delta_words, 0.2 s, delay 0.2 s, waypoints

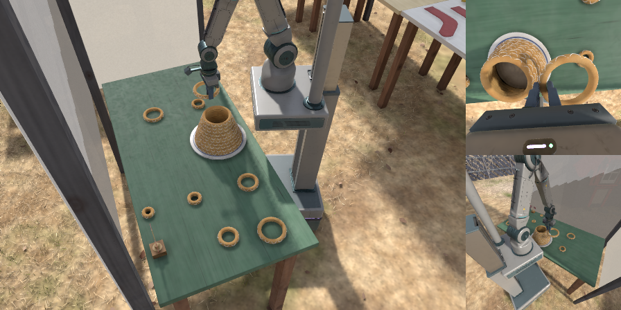R -104 1013 1251, -1 100 3, -37 -3 93, 16. Base. Camera 1207, 0 75 66, 100 0 0

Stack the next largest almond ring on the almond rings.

R right 34 up 5 near 96 tipaway 0 close 2 B500500500
